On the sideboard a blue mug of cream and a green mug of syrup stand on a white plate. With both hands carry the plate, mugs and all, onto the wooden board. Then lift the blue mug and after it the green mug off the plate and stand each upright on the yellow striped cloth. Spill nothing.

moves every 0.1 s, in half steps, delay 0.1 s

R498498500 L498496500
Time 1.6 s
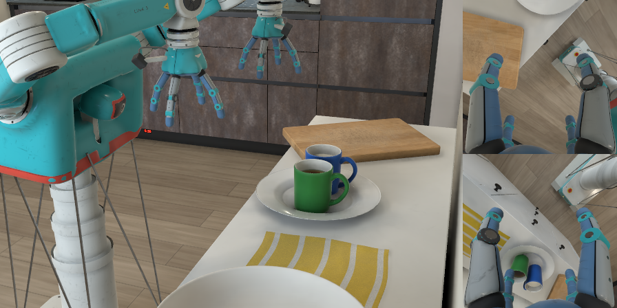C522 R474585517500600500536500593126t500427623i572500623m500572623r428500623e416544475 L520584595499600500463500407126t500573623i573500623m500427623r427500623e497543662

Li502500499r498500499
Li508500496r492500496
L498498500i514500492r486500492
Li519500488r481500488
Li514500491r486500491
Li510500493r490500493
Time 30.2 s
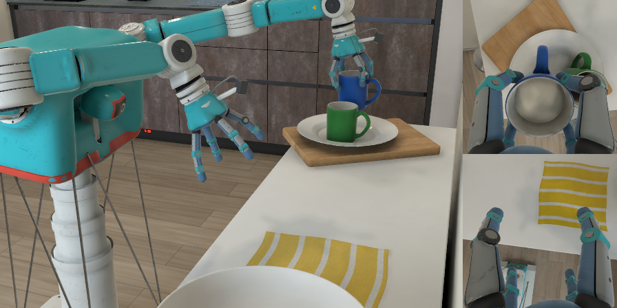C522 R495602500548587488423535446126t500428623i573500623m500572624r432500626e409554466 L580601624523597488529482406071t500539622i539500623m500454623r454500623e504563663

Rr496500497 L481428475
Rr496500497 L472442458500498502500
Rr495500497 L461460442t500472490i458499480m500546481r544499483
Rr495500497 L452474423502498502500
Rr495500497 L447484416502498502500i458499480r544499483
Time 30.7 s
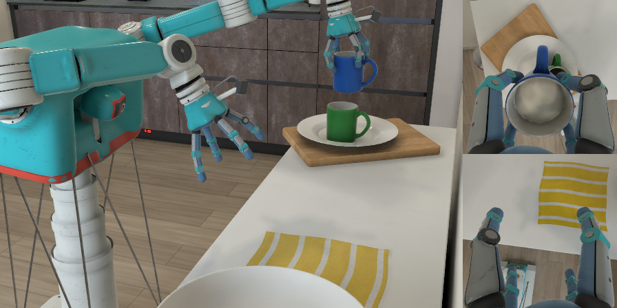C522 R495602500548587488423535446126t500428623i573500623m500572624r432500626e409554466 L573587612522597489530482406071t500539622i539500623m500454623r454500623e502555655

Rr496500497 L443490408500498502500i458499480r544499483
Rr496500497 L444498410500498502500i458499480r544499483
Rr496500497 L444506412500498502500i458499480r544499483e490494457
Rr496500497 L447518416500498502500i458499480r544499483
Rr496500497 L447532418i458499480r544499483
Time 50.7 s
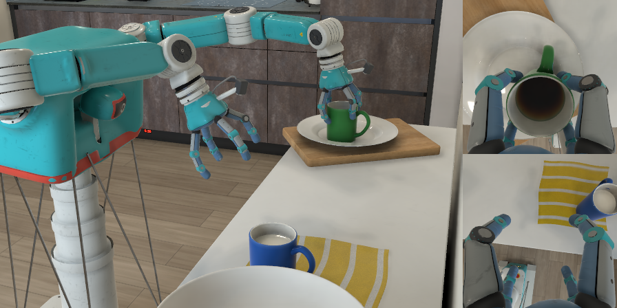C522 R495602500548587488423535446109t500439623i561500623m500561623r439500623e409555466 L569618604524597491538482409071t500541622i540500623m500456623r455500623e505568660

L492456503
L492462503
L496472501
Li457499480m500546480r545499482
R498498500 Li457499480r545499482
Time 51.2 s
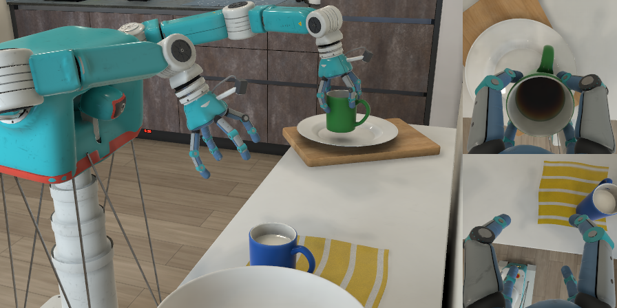C522 R495602500548587488423535446109t500439623i561500623m500561623r439500623e409555466 L568611604524597491538482409071t500541622i540500623m500456623r455500623e504564660

Li457499480r545498482
Li457498480r545498482
L494490499i457498480r545498482
L490488492i457498480r545498482
L484484480t500471490i457498480r545498482
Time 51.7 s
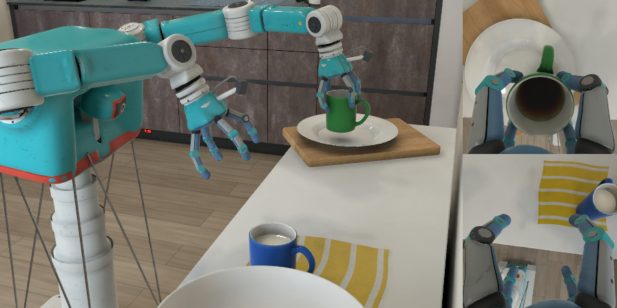C522 R495602500548587488423535446109t500439623i561500623m500561623r439500623e409555466 L568611604524597491538482409071t500541622i540500623m500456623r455500623e504564660

L474482466500498500500i457498480r545498482
L463482450i457498480r545498482
L454488435500498502500i457498480r545498482
L446492422500496502500i457498480r545498482
L443496417500496502500i457497480r545497482
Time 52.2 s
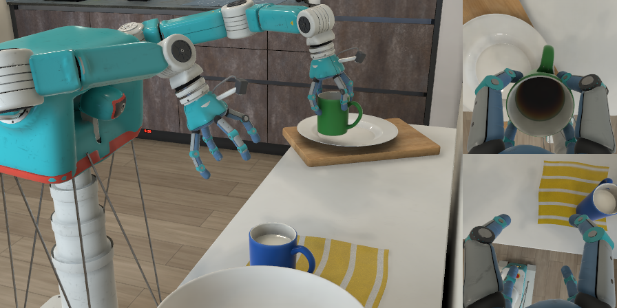C522 R495602500548587488423535446109t500439623i561500623m500561623r439500623e409555466 L559609590523597492540482410071t500541622i540500623m500456623r455500623e504562654

L440498415500496502500i457497480r545497482
L438500413500496502500i457497480r545497482
L440500413500496502500i457497480r545497482
L440502415500496502500i457497480r545497482
L446506424500496500500i457497480r545497482
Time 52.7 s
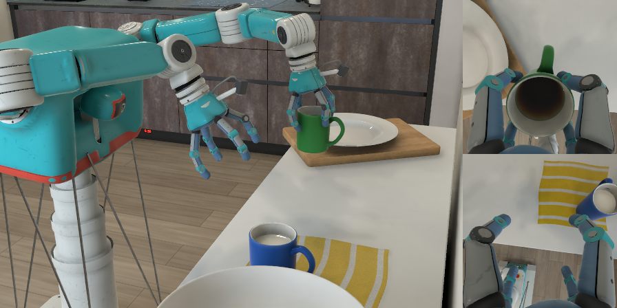C522 R495602500548587488423535446109t500439623i561500623m500561623r439500623e409555466 L544610566522597493544484412071t500541622i540500623m500456623r455500623e500562636

L452514435500496500500i457497480r545497482
L463524450i457497480r545497482
L473534464i457497480r545496482
L484538478i457496480r545496482
L490534488i457496480r545496482
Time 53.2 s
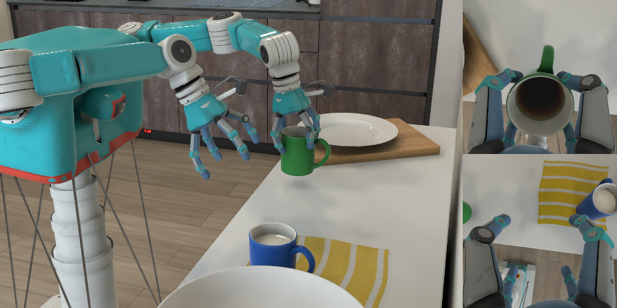C522 R495602500548587488423535446109t500439623i561500623m500561623r439500623e409555466 L534619551521597494546484413071t500541622i540500623m500456623r455500623e494566622

L493526495500500500500i457496480r545496482
L496516499i457496480r545496482
L498508500i457496480r545496482
L498502500i457496480r545496482
Li457496480r545496482
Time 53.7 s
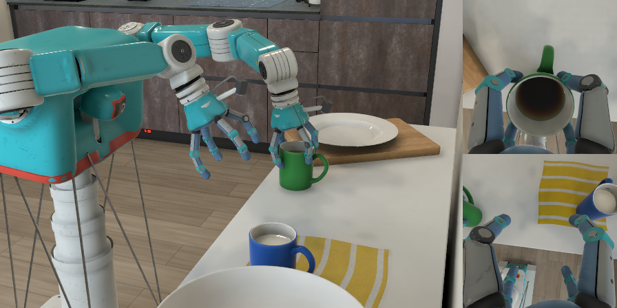C522 R495602500548587488423535446109t500439623i561500623m500561623r439500623e409555466 L533626550521598494546485413071t500541622i540500623m500456623r455500623e494570620

Li457496480r545496482
Li457496480r545496482
Li457496480m500547480r545496482
Li457496480r545496482
Rt500502500i497500500m500497500r503500500 L498498500t500482496i472498492m500531492r529497493
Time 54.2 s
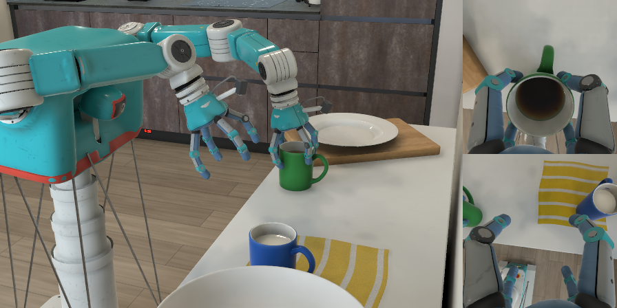C522 R495602500548587488423535446109t500439623i561500623m500561623r439500623e409555466 L533626550522597494546484413071t500541622i540500623m500456623r455500623e494570620

Rt500506501i491500501m500491501r509500501 Lt500497500i495499500m500506500r505499500
Rt500502500i498500500m500497500r502500500 Lt500501500i501500500m500499500r499500500
Rt500499500i502500500m500502500r499500500 Lt500502500i502500500m500498500r498500500
Lt500503500i503500500m500497500r497500500
Lt500507500i507500500m500495500r495500500
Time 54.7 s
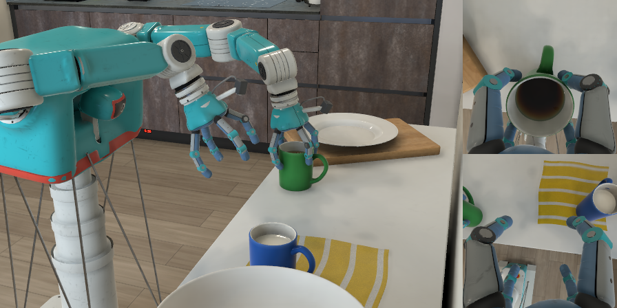C522 R495602500548587488423535446104t500441623i558500624m500558623r442500624e409555466 L533626550522597494546484413077t500543623i543500623m500452623r452500623e494570620

Lt500515500i515500500m500486500r486500500
Lt500515500i515500500m500488500r488500500
Lt500510500m500493500r494500500
hold
hold
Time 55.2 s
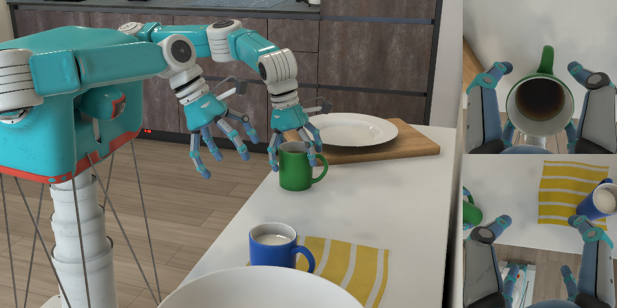C522 R495602500548587488423535446106t500440623i560500624m500560623r441500623e409555466 L533626550521598494546484413105t500559623i559500623m500440624r440500623e494571620

hold
hold
hold
hold
hold
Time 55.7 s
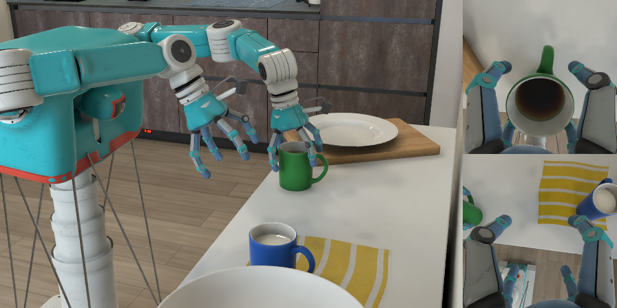C522 R495602500548587488423535446106t500440623i560500624m500560623r441500623e409555466 L533626550521598494546485413106t500560623i560500623m500440624r440500623e494571620

L498494502
hold
hold
L498496500
L498490500
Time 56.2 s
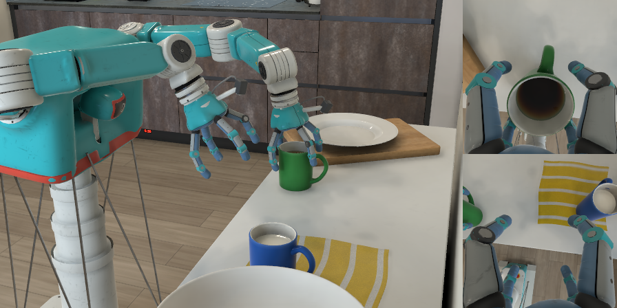C522 R495602500548587488423535446106t500440623i560500624m500560623r441500623e409555466 L533626550521598494546484413106t500560623i560500623m500440624r440500623e494570620

L498480500
R501496506 L498464500
R509496517 L494446503
R520498533 L489430508
R529498550 L485424519
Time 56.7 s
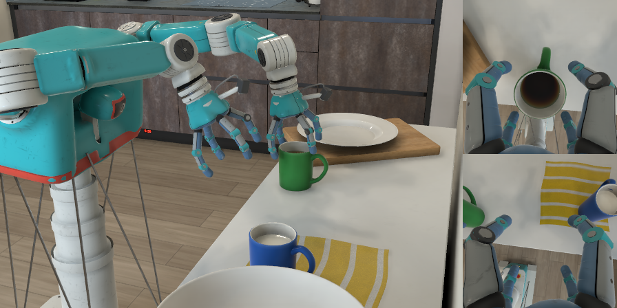C522 R496602502548587488423535446106t500440623i560500624m500560623r441500623e410555466 L533616550521597494546484413106t500560623i560500623m500440624r440500623e494567620

R538498564500502502500e558490541 L486426537500504500500
R546498575 L497432565500508500500e522452577
R549498583500502502500 L508442590500512498500
R551500584 L514450605500514498500
R551500582500502502500 L520456612498514498500
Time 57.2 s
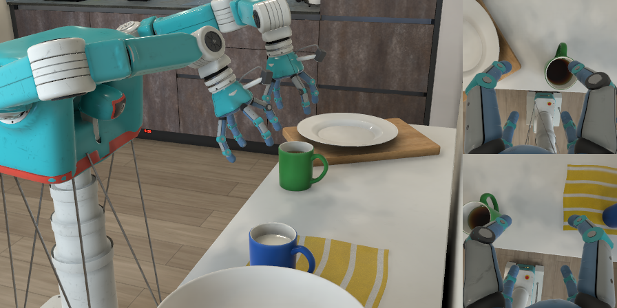C522 R508603522546588488422534448106t500440623i560500624m500560623r441500623e427554478 L532599567522597492540484410106t500560623i560500623m500440624r440500623e498554637

R548500579 L520458614500516498500
R546502577 L519462610500516498500
R541506572500502500500 L518474600500514498500
R538510564500502502500 L515486583500510500500
R534514555 L508498557500506500500
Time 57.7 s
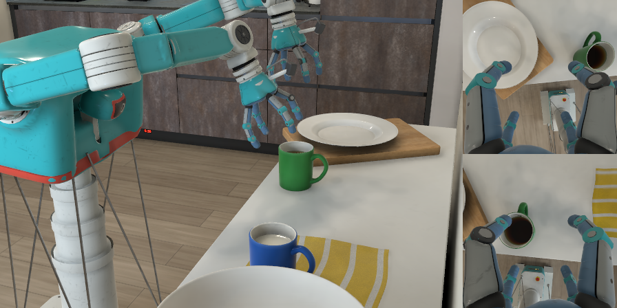C522 R521604543544589487420532449106t500440623i560500624m500560623r441500623e443556499 L538590596523597487526481405106t500560623i560500623m500440624r440500623e500551667

R526512542 L504504534502504500500
R517508529 L500500514
R509504519 L499498504
R504500510500500500500 L498498500500500500500
hold
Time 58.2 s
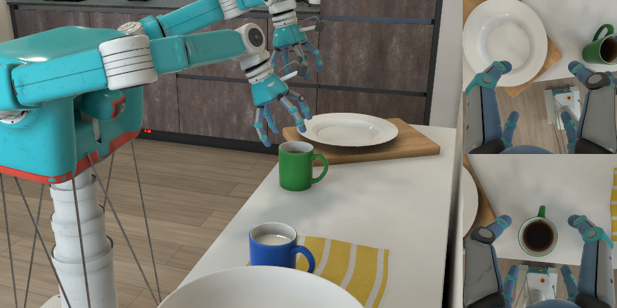C522 R527608552544589487420532449106t500440623i560500624m500560623r441500623e448559511 L539591602522597487524482405106t500560623i560500623m500440624r440500623e499552675

L500496500
hold
hold
R504508499
R510520498
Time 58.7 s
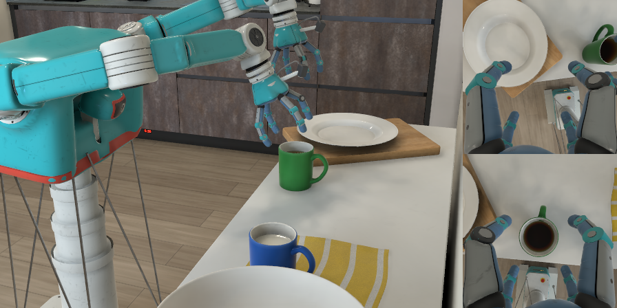C522 R527608552544589487420532449106t500440623i560500624m500560623r441500623e449559511 L539591602522597487524482405106t500560623i560500623m500440624r440500623e499552675

R516532497
R519540495
R516544497
R510544498
R504540499
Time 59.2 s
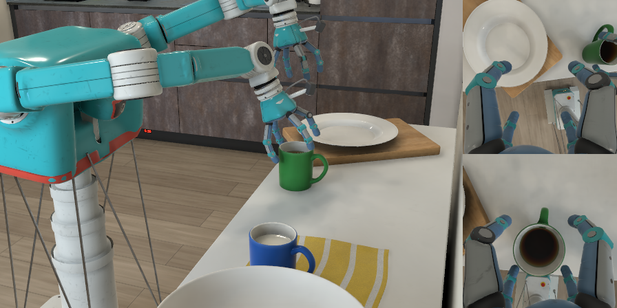C522 R532619551543589487420532449106t500440623i560500624m500560623r441500623e451565514 L539591602522597487524482405106t500560623i560500623m500440624r440500623e499552675

R500534500
R500524500
R498514500
hold
R498498500
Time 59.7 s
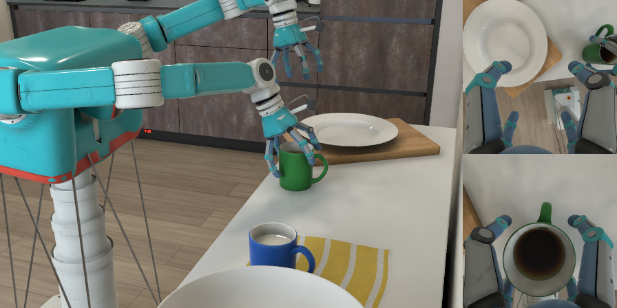C522 R532626551543589487420532449106t500440623i560500624m500560623r441500623e451570514 L539591602522597487524482405106t500560623i560500623m500440624r440500623e499552675

hold
hold
Rt500509500i493500500m500492500r507500500
Rt500513500i489500500m500489500r511500500
Ri489500500m500489500r511500500
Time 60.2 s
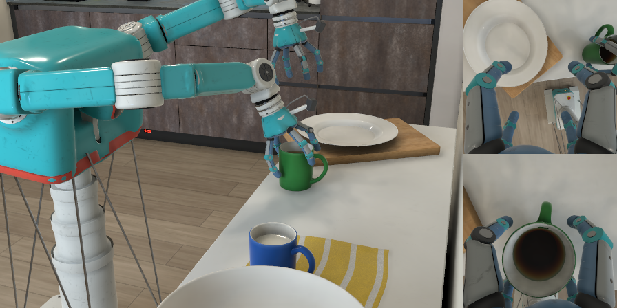C522 R532626551544589487420532449098t500445623i556500624m500556623r444500623e451570514 L539591602522597487524482405106t500560623i560500623m500440624r440500623e499552675

Rt500506500i489500500m500489500r511500500
Rt500503500i489500500m500488500r502500500
Rt500503500i488500500m500501500r499500500
Rt500494500i495500500
Rt500501500i493500499m500490499r510500500
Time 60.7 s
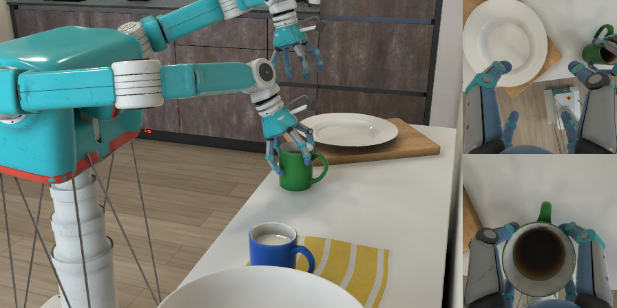C522 R532626551543589487420532449082t500453623i542500624m500548624r449500623e451570514 L539591602522597487524482405106t500560623i560500623m500440624r440500623e499552675

Rt500516498i476500494m500470494r530500495
Rt500530493i460500483m500456485r545500486
Rt500530492i456500479m500454482r548500482
R500494502t500526493m500453481
R500490502
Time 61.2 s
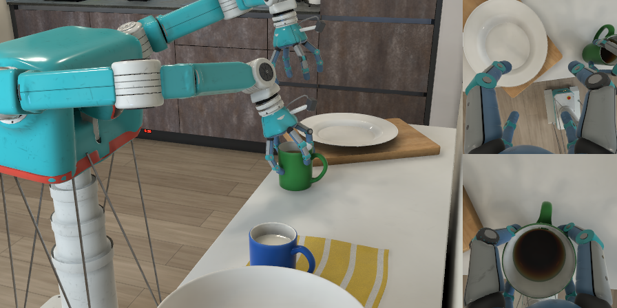C522 R532626551543590487420531449075t500457622i540500623m500546623r452500623e451570514 L539591602522597487524482405106t500560623i560500623m500440624r440500623e499552675

R500482500
R498472500i457501479r547501482
R494462501
R492458503
R494464501i457501479r547501482
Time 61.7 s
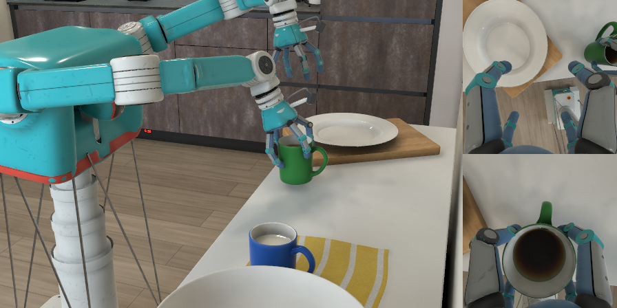C522 R532622551543589487420532449075t500457622i540500623m500546623r452500623e451568514 L539591602522597487524482405106t500560623i560500623m500440624r440500623e499552675

R496476501i457501479r547502482
R496486501i457502479r547502482
Ri457502479r547502482
Ri457502479r547502482
Ri457502479r547502482
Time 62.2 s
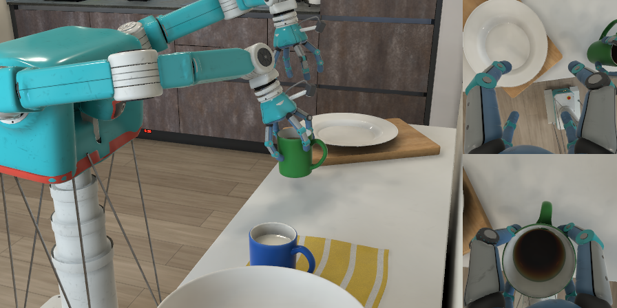C522 R532618551543589487420532449075t500457622i540500623m500546623r452500623e451565514 L539591602522597487524482405106t500560623i560500623m500440624r440500623e499552675

R497492496i457502479r547503482
R496488487i457503479r547503482
R495484470500502500500i457503479r547503482
R493482450500504500500i457503479r547503482
R491482428500506500500i457503479r547503482
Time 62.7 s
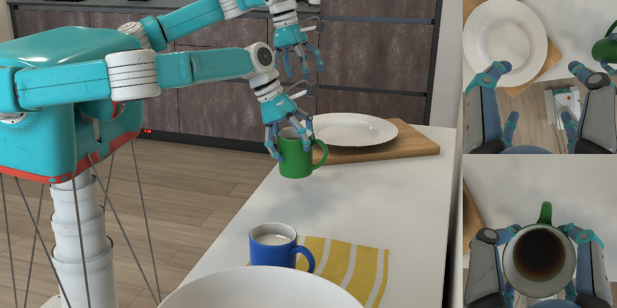C522 R531617546543589487419532450075t500457622i540500623m500546623r452500623e450565511 L539591602522597487524482405106t500560623i560500623m500440624r440500623e499552675

R490486410500508500500i457503479r547504482
R490490398500508502500i457504479r547504482
R489494392500508502500i457504479r547504482
R488494388502510502500i457504479r547504482
R488494388500512502500i457504479r547504482
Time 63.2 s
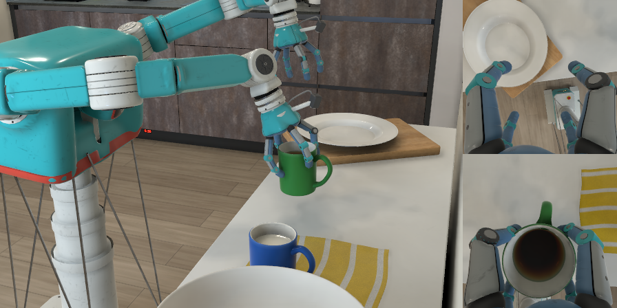C522 R530616519541590484416531456075t500457622i540500623m500546623r452500623e444564496 L539591602522597487524482405106t500560623i560500623m500440624r440500623e499552675

R489494390500512500500i457504479m500453480r547504482
R489496392500510500500t500524494i457504479r547504482
R489496394500510500500i457504479r547505482
R489500400500510502500i457504479r547505482
R489506417500508502500i457505479r547505482
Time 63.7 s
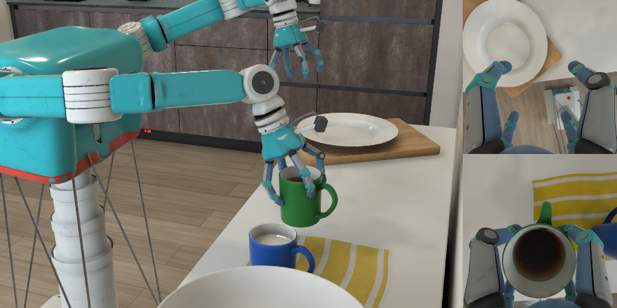C522 R528617489538590481411530466075t500457622i540500623m500546623r452500623e436566485 L539591602522597487524482405106t500560623i560500623m500440624r440500623e499552675

R490516435i457505479r547505482
R494522456500502500500i457505479r547505482
R495524474i457505479r547505482
R496520489t500524495i457505479m500453479r547505482
R497514494i457505479r547505482
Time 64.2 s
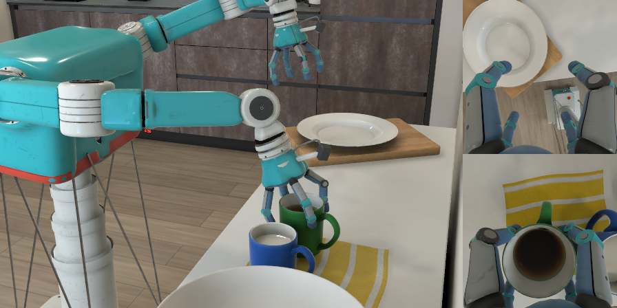C522 R527624475537591480410530469075t500457622i540500623m500546623r452500623e434571481 L539591602522597487524482405106t500560623i560500623m500440624r440500623e499552675

R498506498t500523495i457505479m500452479r547505482
R496500503i457505479r547505482
R496498503i457505479r547506482
Ri457505479r547506482
Ri457505479r547506482
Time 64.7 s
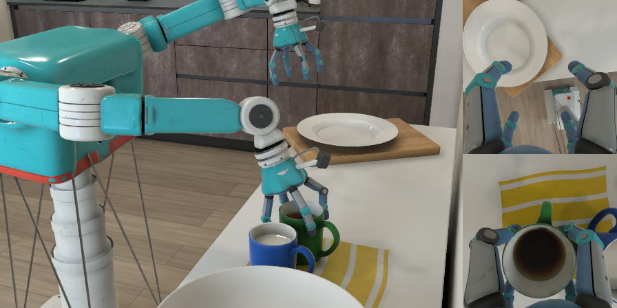C522 R527626474537591480410530469075t500457622i540500623m500545623r452500623e434573481 L539591602522597487524482405106t500560623i560500623m500440624r440500623e499552675

Ri457506479r547506482
Ri457506479r547506482
R498500500t500512498i476503493m500473493r526503495
R498498500t500501500i499500500m500500501r500500501
Rt500499500i501500500m500501500r499500500
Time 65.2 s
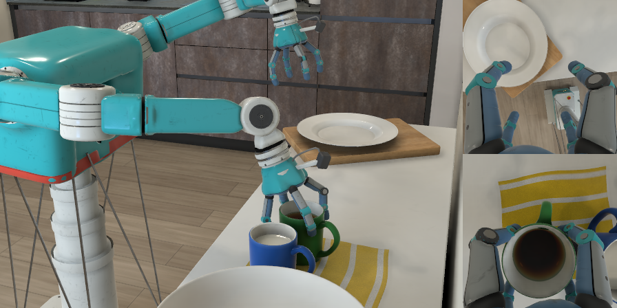C522 R527626474537591480410530469076t500456622i540500623m500546623r452500623e434573481 L539591602522597487524482405106t500560623i560500623m500440624r440500623e499552675

Rt500498500i502500500m500502500r498500500
Rt500497500i503500500m500503500r497500500
R498498500t500493500i511500500m500507500r493500500
Rt500484501i520500500m500515500r485500500
Rt500480500i521500500m500516500r483500500
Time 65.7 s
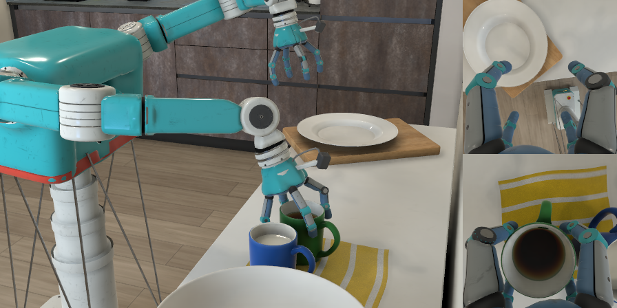C522 R527627474537591480410530469090t500449622i549500623m500552624r445500624e434573481 L539591602522597487524482405106t500560623i560500623m500440624r440500623e499552675

Rt500487500r490500499
Rr498500499
hold
Rt500501501
Rt500501500
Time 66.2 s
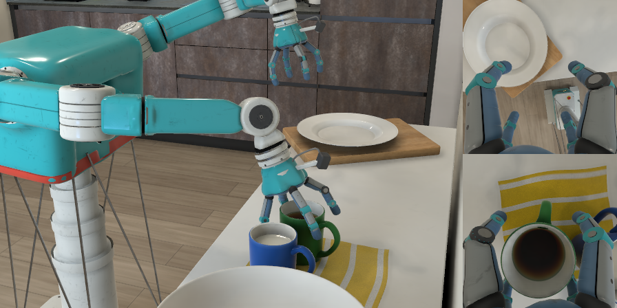C522 R527627474537591480410530469120t500433623i566500623m500566624r434500623e434573481 L539591602522597487524482405106t500560623i560500623m500440624r440500623e499552675

Rt500501500
hold
hold
R498494500
hold
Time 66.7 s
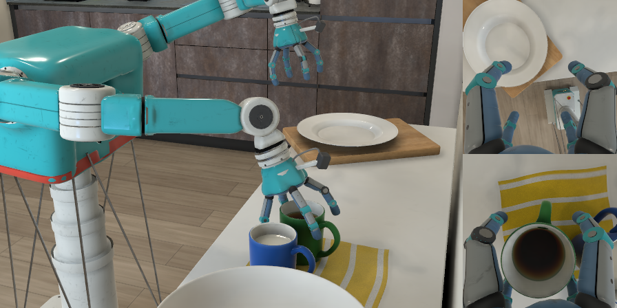C522 R527626474537591480410530469119t500434623i566500623m500566624r434500623e434573481 L539591602522597487524482405106t500560623i560500623m500440624r440500623e499552675

hold
hold
R498490502
R498478502
R496464501
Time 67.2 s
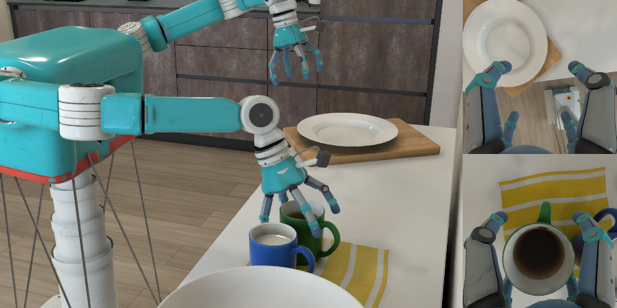C522 R527625474537591480410530469119t500434623i566500623m500566624r434500623e434573481 L539591602522597487524482405106t500560623i560500623m500440624r440500623e499552675

R494448503
R487434508
R476424514
R461426521e466452480
R448434529e459452475
